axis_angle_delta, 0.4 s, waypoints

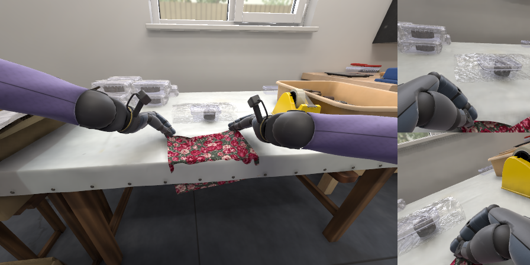R 671 -160 786, 57 63 -52, 74 -68 -1, 0, tips 18 40 106, 26 41 107, 7 41 107. L 659 42 783, 9 -68 -72, -99 -14 0, 0, tips 17 -38 106, 26 -41 107, 7 -41 107. Head -6 27. Camera 263 -9 989, 88 -9 -47, -10 -100 0

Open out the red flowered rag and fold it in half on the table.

right position: 1.3 0.0 0.0; rotation: 0.01 0.17 -0.98 1.0; gripper: 0.1; thumb: 0.4 3.2 -1.9; index: 0.0 -2.2 -1.6; middle: 0.0 -1.4 -0.8
left position: 1.1 0.0 0.0; rotation: -0.06 0.33 0.94 0.4; thumb: 0.5 -3.6 -2.0; index: 0.0 2.3 -1.6; middle: 0.0 1.4 -0.8
